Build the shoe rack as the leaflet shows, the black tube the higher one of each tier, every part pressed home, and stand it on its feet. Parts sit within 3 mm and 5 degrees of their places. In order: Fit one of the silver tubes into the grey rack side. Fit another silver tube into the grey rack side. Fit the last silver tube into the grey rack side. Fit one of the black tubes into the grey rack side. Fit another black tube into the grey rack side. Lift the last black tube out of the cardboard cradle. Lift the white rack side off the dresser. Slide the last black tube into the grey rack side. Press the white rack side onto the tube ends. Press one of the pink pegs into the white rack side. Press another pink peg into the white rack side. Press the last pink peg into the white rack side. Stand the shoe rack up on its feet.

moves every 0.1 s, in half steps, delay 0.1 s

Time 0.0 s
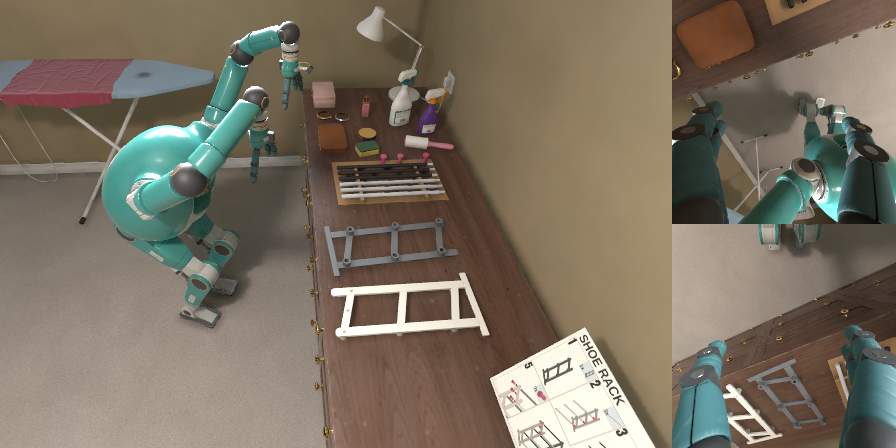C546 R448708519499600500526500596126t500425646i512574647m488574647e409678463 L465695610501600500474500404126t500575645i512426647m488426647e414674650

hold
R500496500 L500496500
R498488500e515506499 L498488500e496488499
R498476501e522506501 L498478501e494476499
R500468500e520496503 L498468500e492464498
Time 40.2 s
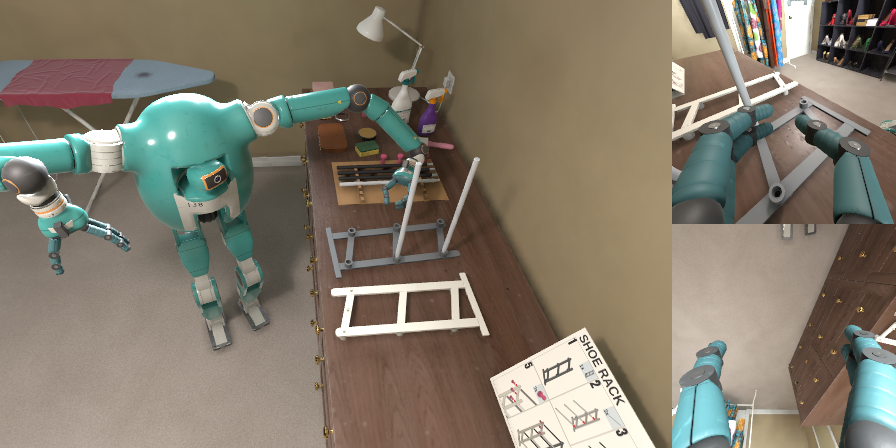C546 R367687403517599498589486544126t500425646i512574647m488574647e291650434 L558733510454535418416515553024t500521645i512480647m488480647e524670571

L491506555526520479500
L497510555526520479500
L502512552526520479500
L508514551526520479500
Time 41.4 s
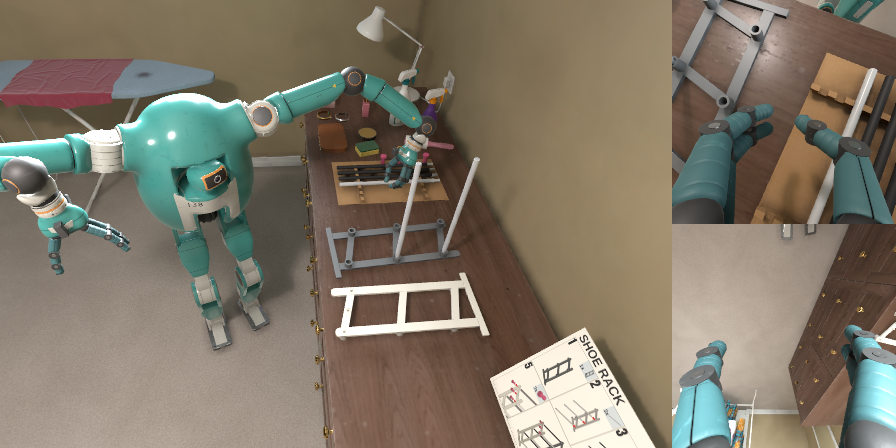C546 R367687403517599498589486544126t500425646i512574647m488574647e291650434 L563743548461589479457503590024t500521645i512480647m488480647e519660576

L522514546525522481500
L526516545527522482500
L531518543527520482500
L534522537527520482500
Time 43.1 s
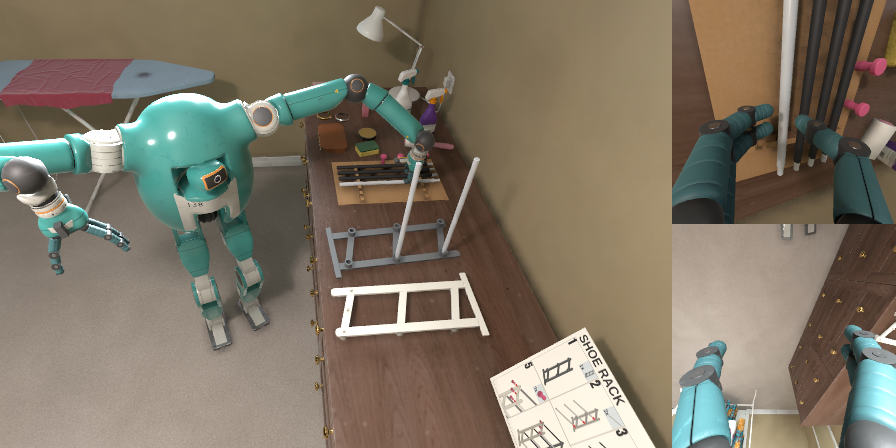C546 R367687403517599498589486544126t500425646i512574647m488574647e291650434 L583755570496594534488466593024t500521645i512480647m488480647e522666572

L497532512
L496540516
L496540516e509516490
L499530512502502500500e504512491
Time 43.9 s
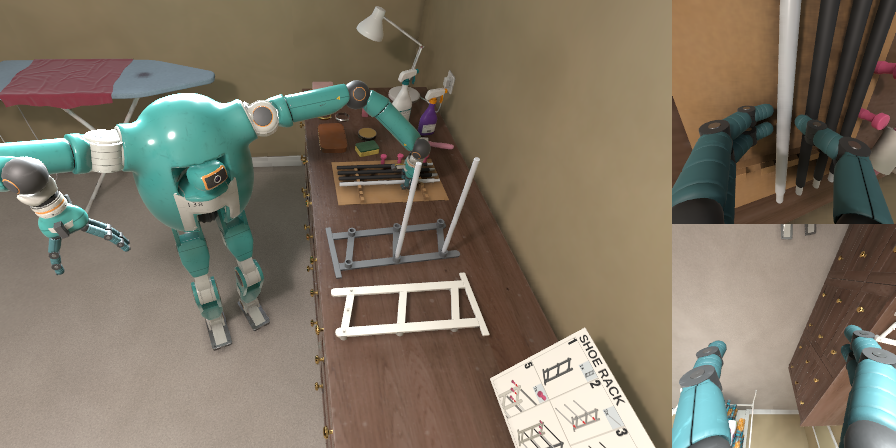C546 R367687403517599498589486544126t500425646i512574647m488574647e291650434 L582766574496594534489465593024t500521645i512480647m488480647e524670570

hold
Lt500496500i500505500m500505500
hold
Lt500496500i500505500m500505500
Lt500496500i500505500m500505500
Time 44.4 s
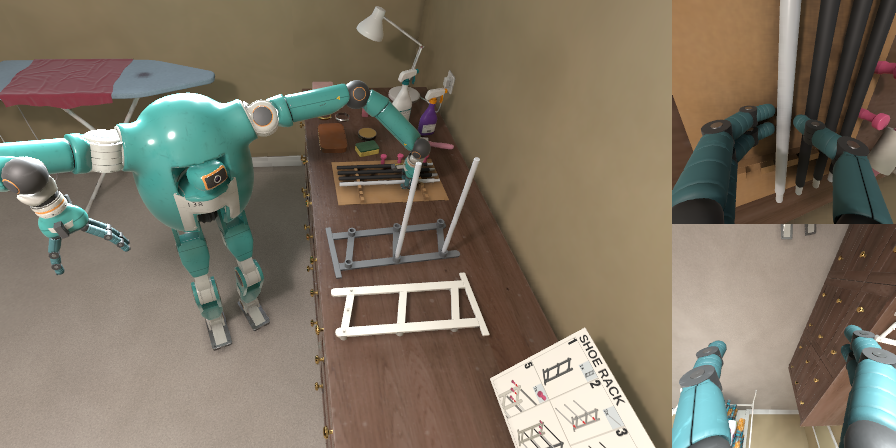C546 R367687403517599498589486544126t500425646i512574647m488574647e291650434 L582766574496594534489465593017t500518645i512484647m488484647e524670570

Lt500496500i500506500m500505500
Lt500496500i500501500m500501500
Lt500493497i500507497m500506497
Lt500477488i500518491m500518491
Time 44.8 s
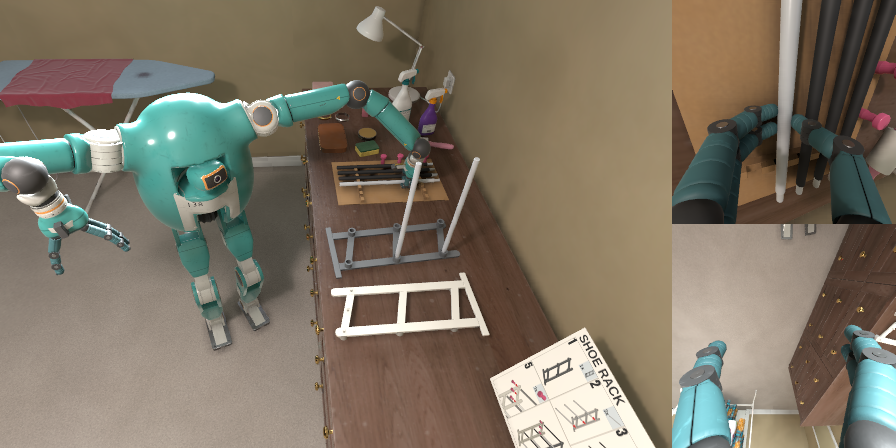C546 R367687403517599498589486544126t500425646i512574647m488574647e291650434 L582766574496594534489465593013t500516646i512486648m488486647e524670570

Lt500466477i500530484m500529484
Lt500463474i500531482m500531483
L500490500t500464475i500532482
L500468500t500465476
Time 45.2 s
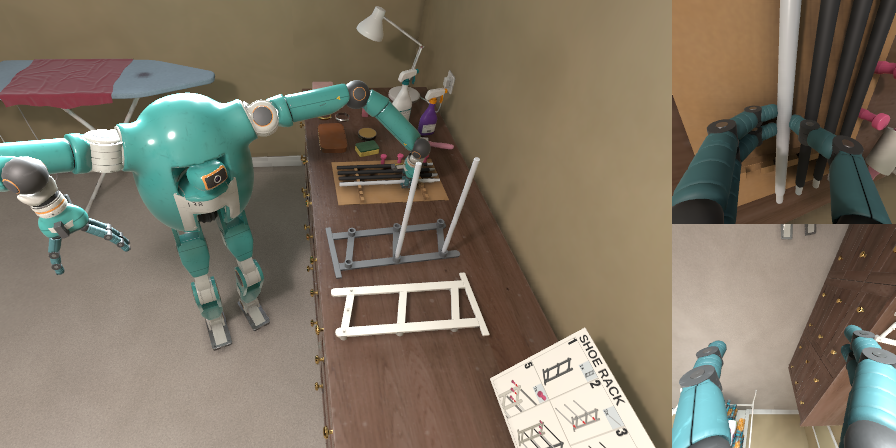C546 R367687403517599498589486544126t500425646i512574647m488574647e291650434 L582766574496594534489465593009t500513644i512487646m488487646e524669570

L498448493498498501500m500531483
L492436484492494506500
L482440471487488511500
L475452459482482516500
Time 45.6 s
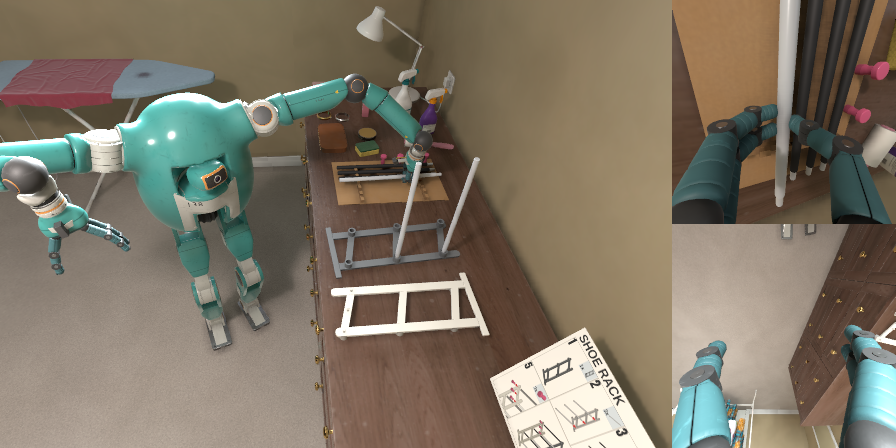C546 R367687403517599497589486544126t500425646i512574647m488574647e291650434 L580754572492595530487469594009t500513644i512487646m488487646e522664573

L471462450477478517500
L471466450477478519500
L469464449475478519500
L466464446474478521500
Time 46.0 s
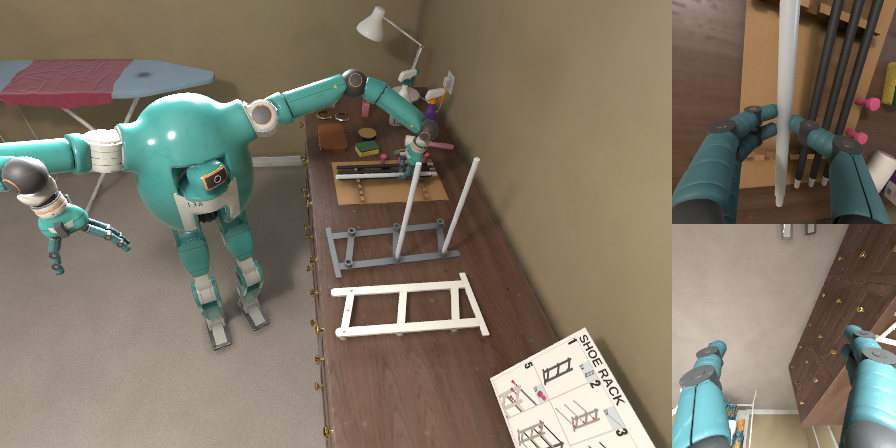C546 R367687403517599498589486544126t500425646i512574647m488574647e291650434 L574746561476596512475482595009t500513644i512487646m488487646e521662574

L462464443474480521500
L461466441474480521500
L456464438474480521500
L453464433474482521500
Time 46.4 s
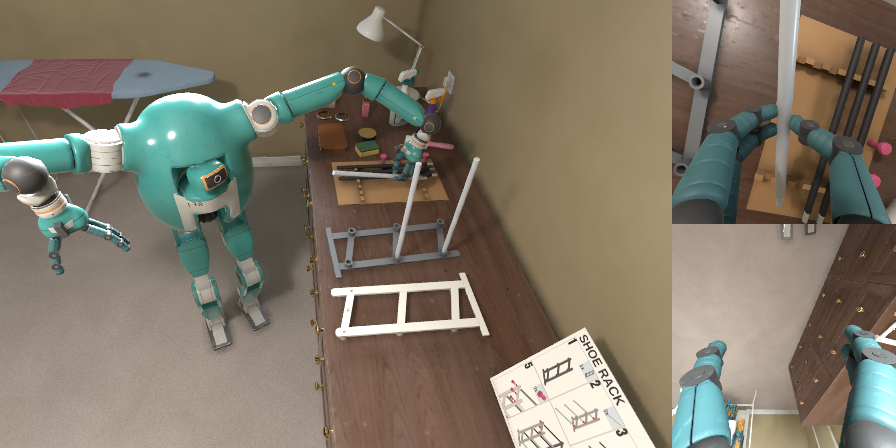C546 R367687403517599498589486544126t500425646i512574647m488574647e291650434 L565738548461592489462495593009t500513644i512487646m488487646e519659576

L451464430474484522500
L449466430472484522500
L450468428472484522500
L454468429474484522500
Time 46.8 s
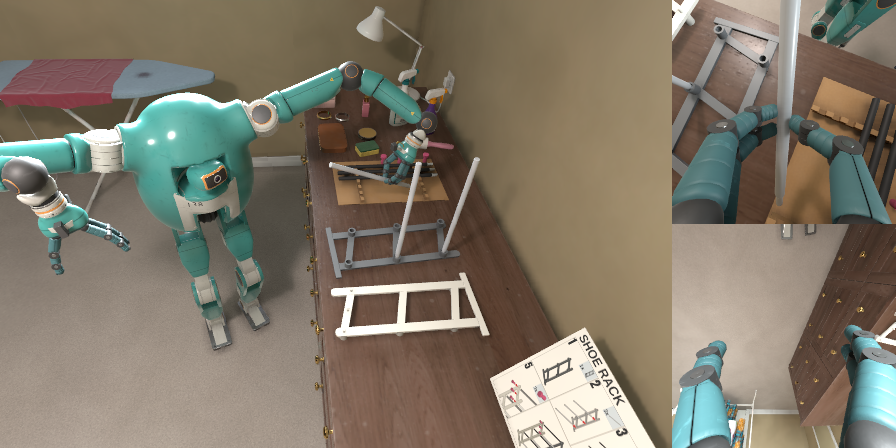C546 R367687403517599498589486544126t500425646i512574647m488574647e291650434 L552729530449578464450507586009t500513644i512487646m488487646e517656579

L457470430474482521500
L464474429474480521500
L467478432474480521500
L471480433474480522500
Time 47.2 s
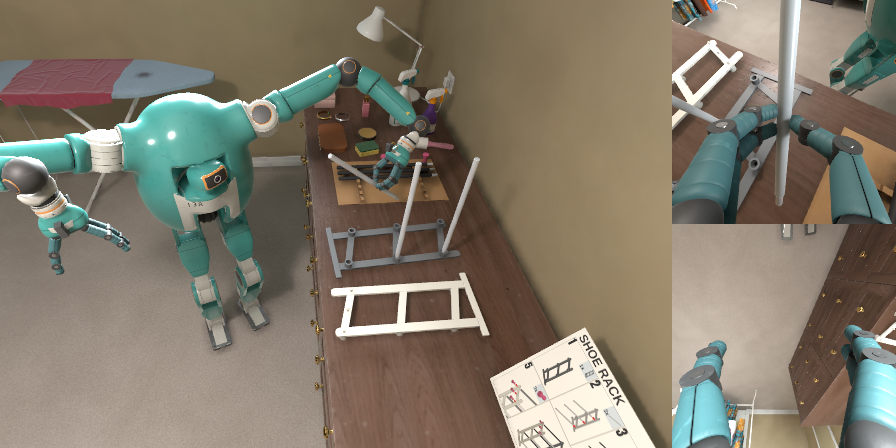C546 R367687403517599498589486544126t500425646i512574647m488574647e291650434 L543722514444561443437513576009t500513644i512487646m488487646e516655580

L474482438476480523500
L476486437476480521500
L479488435476478521500
L476490437478478521500
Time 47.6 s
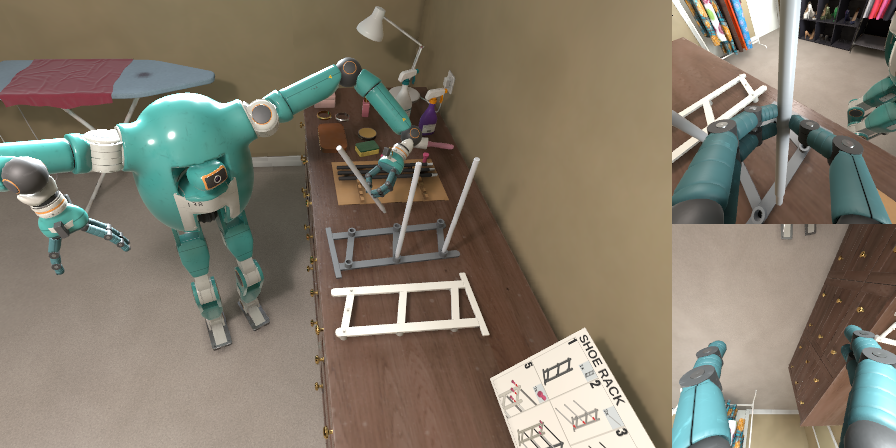C546 R367687403517599498589486544126t500425646i512574647m488574647e291650434 L538719502445543428425514565009t500513644i512487646m488487646e517656579

L474496436478478521500
L471500433478478521500
L467508432478478521500
L463514433481478520500
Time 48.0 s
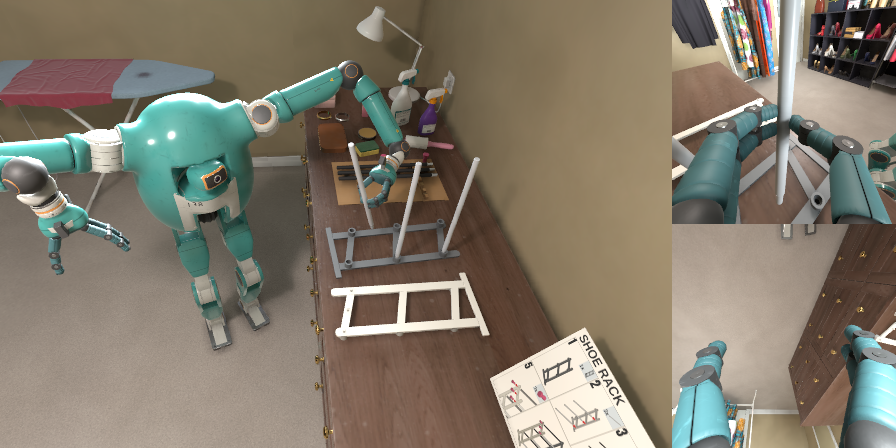C546 R367687403517599498589486544126t500425646i512574647m488574647e291650434 L532718487453521414414510550009t500513644i512487646m488487646e519659577

L462520437483478519500
L464524446486480517500
L470524456488486514500
L477518466491490510500e515522473
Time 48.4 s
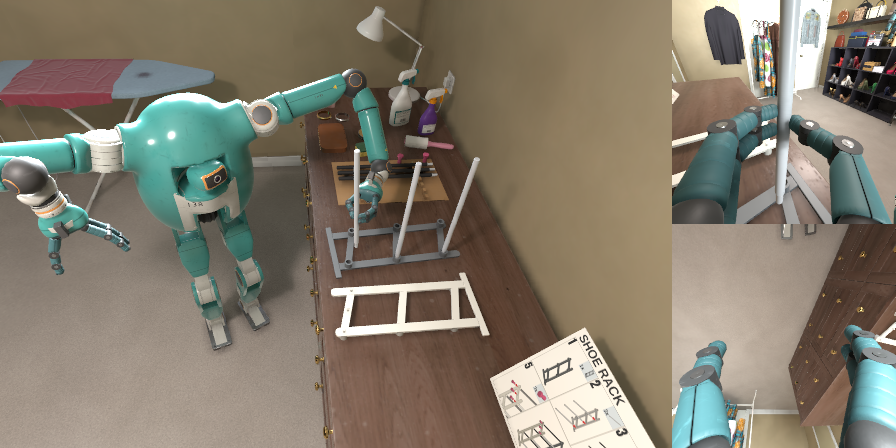C546 R367687403517599498589486544126t500425646i512574647m488574647e291650434 L524722474465505407407502535009t500513644i512487646m488487646e522665572

L485510478494492507500
hold
hold
hold
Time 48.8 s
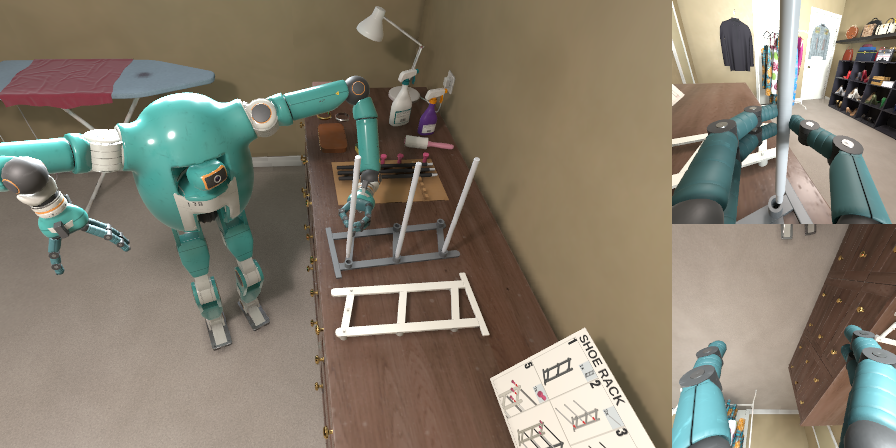C546 R367687403517599498589486544126t500425646i512574647m488574647e291650434 L521724470469500405405500531009t500513644i512487646m488487646e523666570

Lt500466477i500532481
L502502499
L503506497
L503508495498500500500
